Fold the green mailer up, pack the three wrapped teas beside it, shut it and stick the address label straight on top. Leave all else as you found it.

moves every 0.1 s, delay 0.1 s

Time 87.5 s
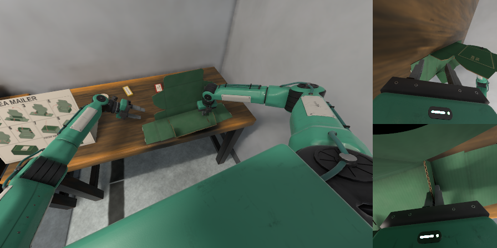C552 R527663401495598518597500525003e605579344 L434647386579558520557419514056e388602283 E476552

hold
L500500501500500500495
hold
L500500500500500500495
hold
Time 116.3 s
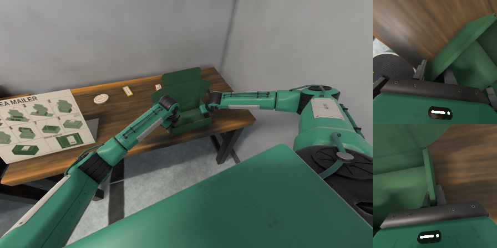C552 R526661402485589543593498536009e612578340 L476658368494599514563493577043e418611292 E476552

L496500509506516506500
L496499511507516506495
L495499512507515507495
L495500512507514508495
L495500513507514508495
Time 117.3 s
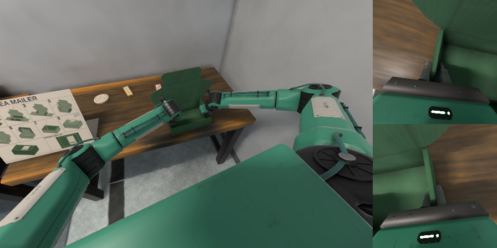C552 R527661402485589543593498536009e612577340 L471657382481588543593502537022e413604295 E476552

L497499501500500500500
L498499500500500500495
L498500500
L498500500500500500495
hold
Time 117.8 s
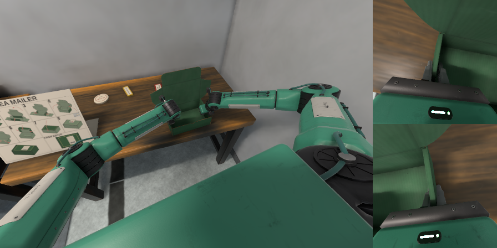C552 R527661402486589543593498536009e612577340 L471657382481588544593503536013e413602296 E476552

hold
L499500500499499501497
L499500500499499501497
L499500500500499501497
L499500500500499501497
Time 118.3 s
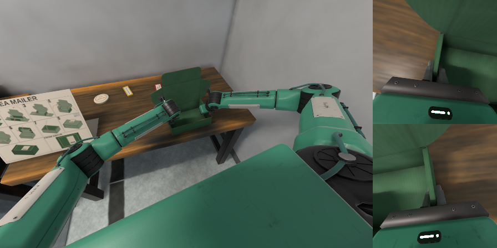C552 R527661402486589543593498536009e612577340 L471657382481588543593502536011e413603296 E476552

L499500500499499501497
hold
L500500500500499501497
hold
hold
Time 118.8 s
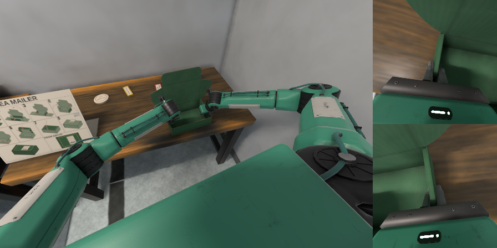C552 R527661402486589542593498536009e612577340 L471657382482588544593502536009e413603295 E476552

hold
hold
L500505500
L500509501
L500514501
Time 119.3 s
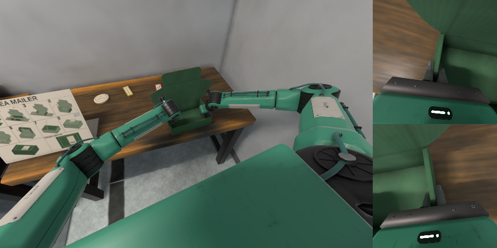C552 R527661402486590542593498536009e612577340 L471657382482588544593501536009e412603296 E476552

L499518500
L499519500
L499519500499499502500
L499518500
L499520500
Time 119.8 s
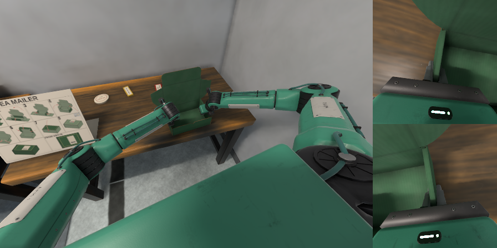C551 R527661403486590542593498536009e612577341 L471660383483588544594501535009e413605295 E476552

L499522501499499502500
R500517502504501499514 L499522501
R499510501 L499521501
R498502501504502499516 L499519502501499503514
R497495501 L498512502
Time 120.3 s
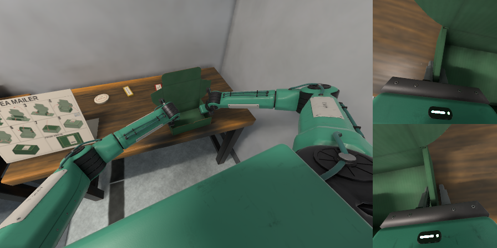C551 R527661403487590542593497535026e612577341 L471662382483589542594501535013e414605295 E476552

R498490501 L498504502502498503503
R500490501 L498497502e501495502
L498491501
L498491499
L499494498502500501500
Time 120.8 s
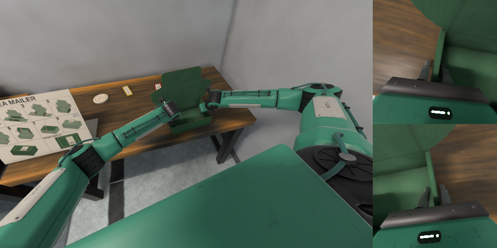C552 R526658401487588545594496534026e613576338 L470659381481589542593503536026e413603293 E476552

hold
hold
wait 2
L500501498
R499501499
hold
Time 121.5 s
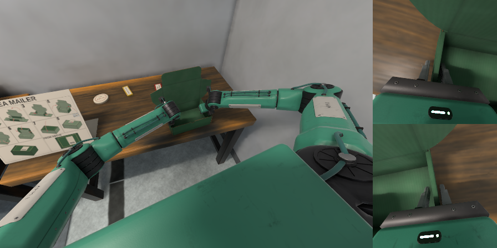C552 R526658401487588545594496534026e613576338 L470659381480588543593503536026e413603294 E476552

hold
hold
R501498499500500500495 L500498499500500500495
R501497499 L500496499
R500497497500501500495 L499496500500501500495
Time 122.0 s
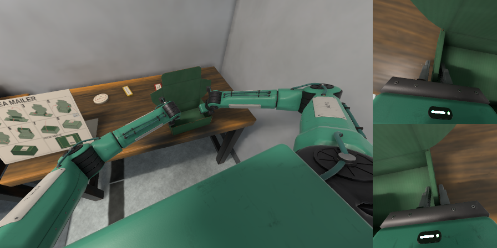C552 R527658401487588545594496534021e613577338 L471659381480588543593503536021e413603294 E476552

R499498495500503500500 L496498501500503500495
R497499492500505500495 L492499503500505500500
R495500490500507500500 L490499504501507500495
R495499489501508500497 L490499505501508500500
R495499489501508500500 L491499505500508500497
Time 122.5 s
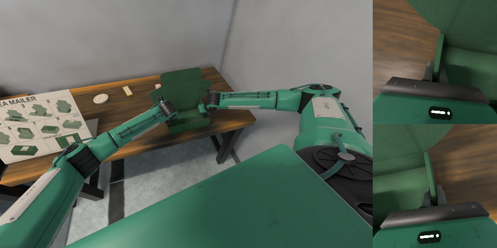C552 R525658398490588546596497526011e613577338 L468658383484588545596503528012e410602293 E476552

R496500491500507499497 L493499504500507500500
R496500493500506499515 L494499502500505500516
L497499501
hold
L500499499
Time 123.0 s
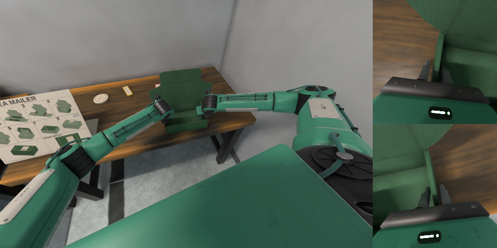C552 R524658395494588547598497518025e611579339 L465658385489588546598502520026e407602292 E476552

hold
hold
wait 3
R500498499
hold
hold
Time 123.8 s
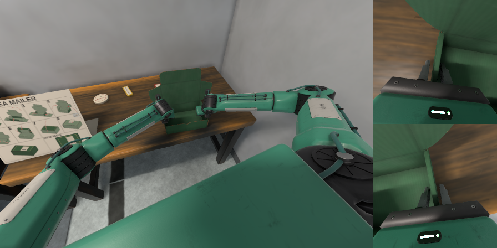C552 R524658395495588547598496517025e611579339 L465658385488588546598503520026e407601292 E476552

hold
R500480494497499500505 L501480492497500499504
R501461489494498501500 L503461484495500497500e490484505
R502451487493498501500 L503450481494500496500
R503455484493498500500 L500455481493499497540
R505471472495499500500e512485494 L481471491494497497540
